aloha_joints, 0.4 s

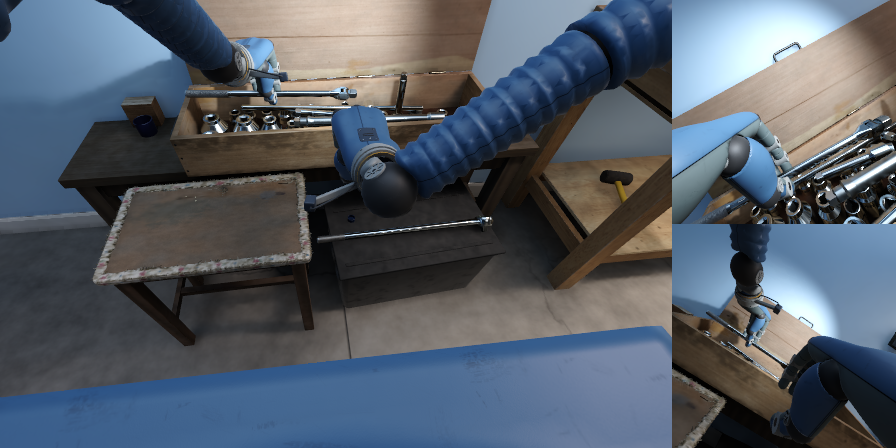R joints 104 26 50 126 11 86 -55, 687 -93 750, 54 0 -84, 84 1 54, 50, tips 26 37 198, 37 112 200, 7 113 200, -22 114 193. L joints 114 -10 3 68 2 15 4, 996 84 754, 39 -11 -92, -91 9 -40, 10, tips 27 -55 198, 37 -91 200, 7 -91 199, -22 -91 194. Torso joints 80. Camera 99 -9 1238, 62 -7 -78, -10 -99 0
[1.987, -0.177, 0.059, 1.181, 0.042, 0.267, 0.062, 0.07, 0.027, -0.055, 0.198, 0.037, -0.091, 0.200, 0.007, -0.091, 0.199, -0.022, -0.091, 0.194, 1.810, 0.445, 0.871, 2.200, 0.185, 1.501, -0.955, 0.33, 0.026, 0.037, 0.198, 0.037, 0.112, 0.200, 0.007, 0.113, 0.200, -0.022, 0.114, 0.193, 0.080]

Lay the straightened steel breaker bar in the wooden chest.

[1.905, -0.206, 0.027, 1.086, 0.073, 0.277, 0.060, 0.00, 0.027, -0.090, 0.185, 0.036, -0.068, 0.190, 0.007, -0.083, 0.195, -0.021, -0.088, 0.192, 1.810, 0.446, 0.871, 2.200, 0.183, 1.500, -0.954, 0.33, 0.026, 0.037, 0.198, 0.037, 0.112, 0.200, 0.007, 0.113, 0.200, -0.022, 0.114, 0.193, 0.081]
